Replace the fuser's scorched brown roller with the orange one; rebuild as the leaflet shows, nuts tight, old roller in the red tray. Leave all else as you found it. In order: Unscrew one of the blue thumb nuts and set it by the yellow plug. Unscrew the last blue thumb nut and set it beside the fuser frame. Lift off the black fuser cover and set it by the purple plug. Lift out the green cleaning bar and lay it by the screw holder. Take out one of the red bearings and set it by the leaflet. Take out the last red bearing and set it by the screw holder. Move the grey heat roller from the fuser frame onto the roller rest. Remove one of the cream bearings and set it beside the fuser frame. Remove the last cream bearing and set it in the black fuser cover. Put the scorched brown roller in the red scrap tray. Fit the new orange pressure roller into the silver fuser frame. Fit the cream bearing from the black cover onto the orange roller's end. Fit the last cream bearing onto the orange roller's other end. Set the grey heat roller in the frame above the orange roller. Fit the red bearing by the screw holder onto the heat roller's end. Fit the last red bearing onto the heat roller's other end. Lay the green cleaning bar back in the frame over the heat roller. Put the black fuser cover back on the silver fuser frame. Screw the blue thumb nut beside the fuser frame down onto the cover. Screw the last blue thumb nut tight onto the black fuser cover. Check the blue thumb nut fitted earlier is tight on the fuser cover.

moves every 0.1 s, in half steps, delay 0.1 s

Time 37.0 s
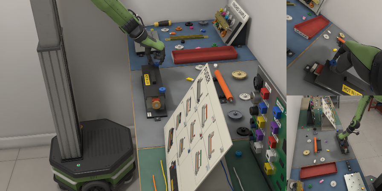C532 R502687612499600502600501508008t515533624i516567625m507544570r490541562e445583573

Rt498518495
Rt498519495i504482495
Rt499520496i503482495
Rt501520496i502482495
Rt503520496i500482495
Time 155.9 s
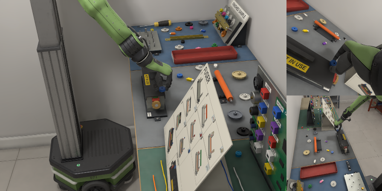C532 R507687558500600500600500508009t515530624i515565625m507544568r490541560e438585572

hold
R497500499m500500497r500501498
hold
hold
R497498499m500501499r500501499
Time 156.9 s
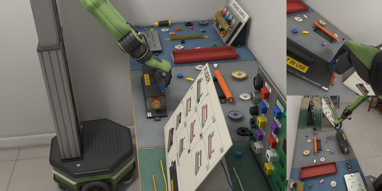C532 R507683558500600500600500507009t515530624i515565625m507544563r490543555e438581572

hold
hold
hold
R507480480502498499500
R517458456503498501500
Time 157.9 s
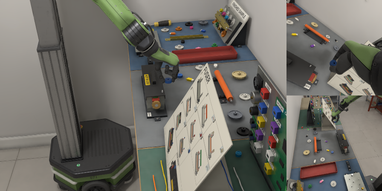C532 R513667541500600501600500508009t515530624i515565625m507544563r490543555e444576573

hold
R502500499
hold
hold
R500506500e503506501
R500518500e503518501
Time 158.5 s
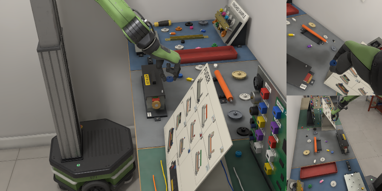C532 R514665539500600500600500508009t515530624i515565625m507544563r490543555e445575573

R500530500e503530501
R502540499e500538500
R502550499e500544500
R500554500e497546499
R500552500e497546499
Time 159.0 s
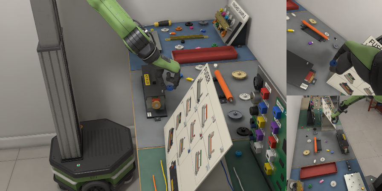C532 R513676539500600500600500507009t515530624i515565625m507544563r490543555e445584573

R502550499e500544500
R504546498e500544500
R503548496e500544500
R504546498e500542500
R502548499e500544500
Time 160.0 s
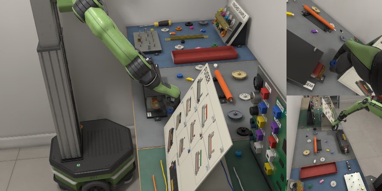C532 R513701540500600499600500507009t515530624i515565625m507544563r490543555e444609573

R501534497e503540501
R501522497e503528501
hold
hold
hold
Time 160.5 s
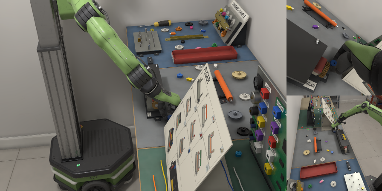C532 R514707539500600500600500508009t515530624i515565625m507544563r490543555e445618573

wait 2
Rt500506498i501493498
Rt501500500i500499500
Rt500499500i500502500
Rt500498500i500503500
Rt500497500i500504500
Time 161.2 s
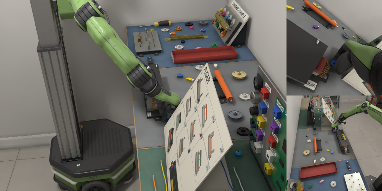C532 R513708539500600500600500508012t515529624i515566625m507544563r490543555e445618573

Rt500496500
Rt500496500m500499503r500499503
Rt500497500i500501500m500499507r500498506
Rt500498500i500501500m500498507r500498508
Ri500501500m500500506r500498506
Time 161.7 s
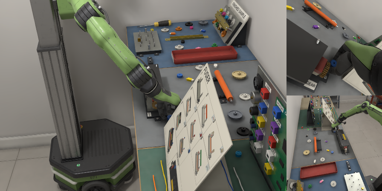C532 R513708539500600500600500508018t515524624i515570625m507543566r490542558e445618573

Rm499500505r500499505
Rt500499500m499501503
Rm500500502
Rm500501502
hold
R501498502
R501490502e503490501
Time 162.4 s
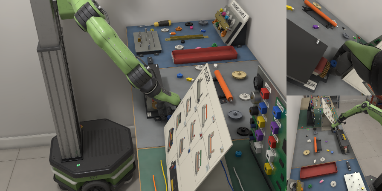C532 R513708539500600500600500508020t515523624i515571625m506544574r490540566e445618573

R500478500e503478501
R498468501e500466500
R498458501e500460500
R499450503e503454501
R499444503e505452502
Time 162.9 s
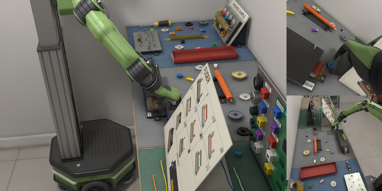C532 R514701539500600500600500508020t515523624i515571625m506544574r490540566e445611573

R499446503e503454501
R498452501e503456501
R496452502e503456501
R497452504e503456501
R497454504e500456500
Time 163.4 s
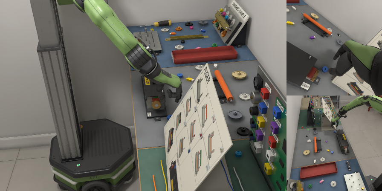C532 R514687539500600501600500508020t515523624i515571625m506544574r490540566e445598573

R497454504e500456500
R496452502e503456501
R498452501e503456501
R499452503e503454501
R497452504e503454501
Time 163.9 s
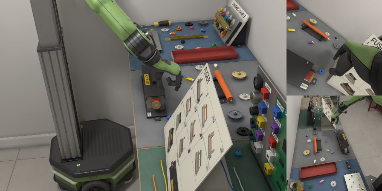C532 R514675539500600501600500508020t515523624i515571625m506544574r490540566e445586573

R497454504e500456500
R496454502e500456500
R496452502e502456499
R499454503e503456501
R499460503e500456500
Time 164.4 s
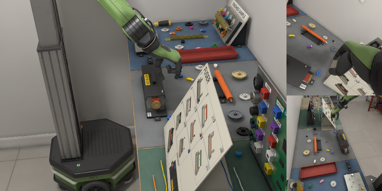C532 R514662539500600501600500508020t515523624i515571625m506544574r490540566e445573573

R497470504e497464499
R499482503e500478500
R500494500
hold
hold
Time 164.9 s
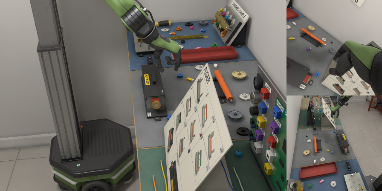C532 R513656539500600500600500508020t515523624i515571625m506544574r490540566e445566573

hold
hold
Ri500501500
Rt500495501i501506501m500500505
Rt500485502i500517502m499505523
Rt500473501i503526501m498528544
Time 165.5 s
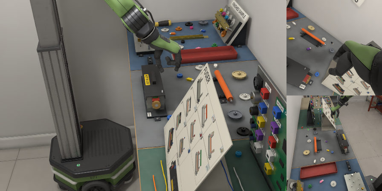C532 R513656539500600500600500508024t515520624i515575626m506543577r490540566e445566573

Rt500471498i506525498m499550544
Rt501479497i508518497m500557527
Rm502536507
Rm502518500
Rt500499500
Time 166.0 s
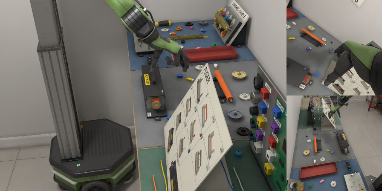C532 R514656539500600500600500508096t515488623i523603625m505602625r490540566e445566573

R498502505t500504501i501495500m501494500
R491516525505496502500t500512501i500488500m500488500
R484530550511494503500t500513501m500488500
R481542565514492504500t500512501i500494499m500488500
R478548573512492505500i500492499m500488500
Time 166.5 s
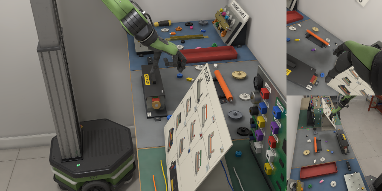C532 R511660547499600505599501511078t515500626i523592626m506593625r490540566e444567573

R477550579509494504500t499504498i500488500m500488500
R476550581505496504500t499508499i500489500m500488500
R475548580502500504500t500510500i500488500m500488500
R473546581497502504500t500512500i500488500m500488500
R472542579492504502500t500511500i500489500m500495500
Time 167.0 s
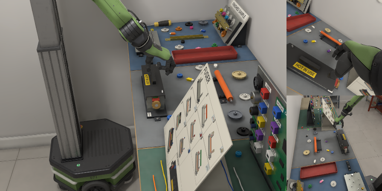C532 R505674568495599510599504514050t515511624i523577625m506574625r490540566e440570572

R472536574488506499500t500510500i500495500m500496500
R476528561487508493500t500499500i500499500
R482520546487508489500t500503499i500497499m500495499r500500499
R491510525t500503500i500499500m500499500r500500501
Rt500505500
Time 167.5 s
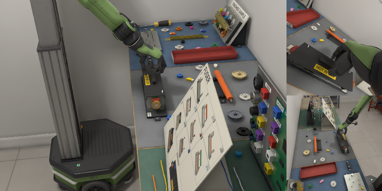C532 R498682584499600500600501508033t515520624i523568625m506567625r490540565e432576571

Rt500504500r500500501
R502500499500500500500t500503500i500498500m500499500r500500499
R500502500t500501500i500499500m500501500r500500499
R498510501t500501500e497512499
R498522501i500501500m500501500e497524499
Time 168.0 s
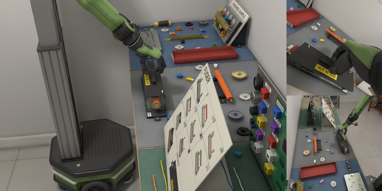C532 R499683584499600500600501508028t515525624i523567625m506568625r490540566e431577571

R500528500r500500501e500530500
R503522501e500522500
hold
hold
hold
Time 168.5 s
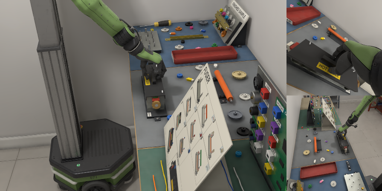C532 R499688584500600500600500508028t515525624i523568625m506568625r490540566e431582571

hold
hold
R502500499
Rt500504500i500496500m500496500
Rt500512500i500488500m500488500
hold
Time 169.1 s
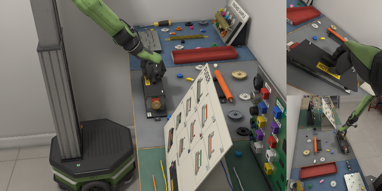C532 R499688584500600500600500508025t515527624i523566625m506566625r490540566e431582571

Rt500504499i500498499m500498499r500500499
R500500500t501506498i499498498m500498498r500500497
Rt501512495i499496497m499496496
Ri499494498r500500497
Rt501512496i499493498m499494498r500500497
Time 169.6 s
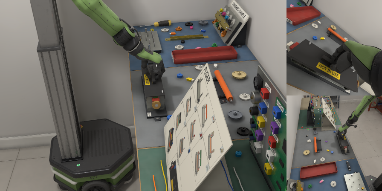C532 R499688584500600500600500508010t515536623i523560625m506560624r490540563e431582571

hold
Rr500500497
Rm500494498r500501497
hold
Rr500501497
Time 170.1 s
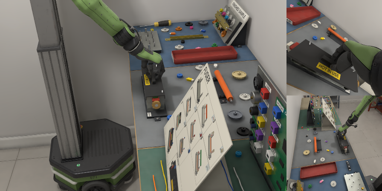C532 R499688584500600500600500508010t515535623i523560625m506560625r490541559e431582571

hold
R501498502
Rr500501499
hold
hold
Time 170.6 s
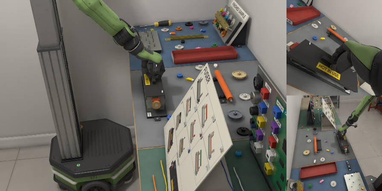C532 R499687584500600500600500508010t515535623i523560625m506560625r490542557e431582571

R501496502
R500484500e496488500
R500474500e496478500
R498472501e496476500
R499482503500500500500e497486499
hold
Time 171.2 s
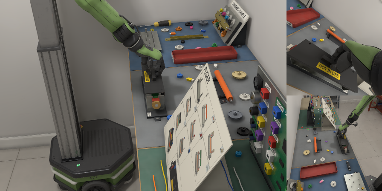C532 R499683584500600500600500508010t515535623i523560625m506560625r490542556e431577571

hold
R502500499
hold
R508492498
R529476491
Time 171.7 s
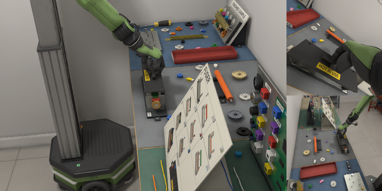C532 R499682584500600500600500508010t515535623i523560625m506560625r490542556e431577571

R552462483501498502500
R571450475503498501500t500512496r500501499
R581442472
R581436472501500497500
R571438475
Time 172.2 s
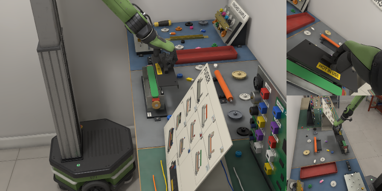C532 R514672579499600501600501509009t515535623i523560625m506560625r490543556e445566573

R559446479497500499500
R544460485496502500500
R523480492
hold
hold
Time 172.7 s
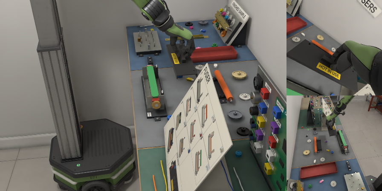C532 R528660574500600500600500508009t515535623i523560625m506560625r490543556e456558577

hold
hold
R501502502
R501510502e497514499
R501524502e497526499
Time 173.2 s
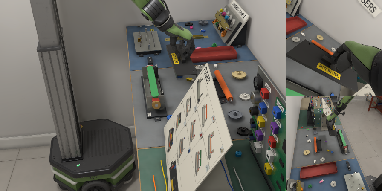C532 R528660574500600500600500508009t515535623i523560625m506560625r490543555e455558577

R500536500e500538500
R500548500e503542501
R502554499e504544503
R503552501e503544501
R503550501e501544502
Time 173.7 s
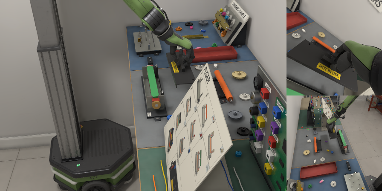C532 R527671574500600499600500508009t515535623i523560625m506560625r490543555e456568577

R503550501e500544500
R504546500e500544500
R504548500e500544500
R504548500e500544500
R504548500e500544500
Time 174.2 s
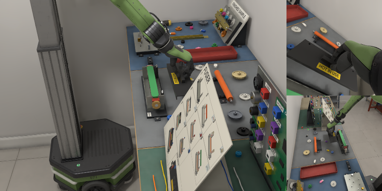C532 R527683574500600499600501507009t515535623i523560625m506560625r490543555e456580577

R504546500e500544500
R504540500e497544499
R503528501e495536498
R500512500e497518499
Re499504498
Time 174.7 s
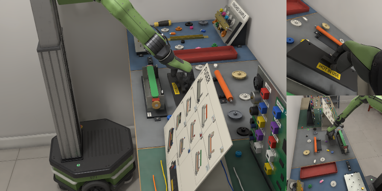C532 R528694574500600500600500508009t515535623i523560625m506560625r490543555e455592577

hold
hold
hold
hold
R500510500e500512500
R501524502e500526500
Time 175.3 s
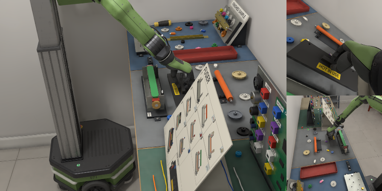C532 R528694574500600500600500508009t515535623i523560625m506560625r490543555e455592577

R501536502e500538500
R502540499e500540500
R502532499e500536500
R500516500e500520500
Re500506500
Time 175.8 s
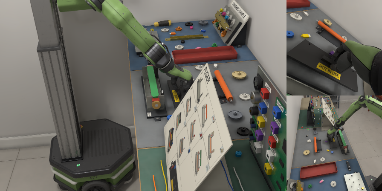C532 R528703574500600500600500508009t515535623i523560625m506560625r490543555e455601577

hold
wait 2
Rt500507498i500497499m500496498
R501502502t500501500i500499500m500499500
Rt500499500i500501500m500501500
Rt500498500i500503500m500503500
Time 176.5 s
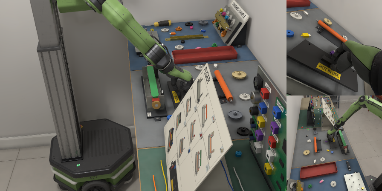C532 R528703574500600500600500508010t514534624i523560625m506560625r490543555e455601577

Rt500497500i500504500m500504500
Rt500498500i500503500
Ri500501500
Rt500498500
hold
hold
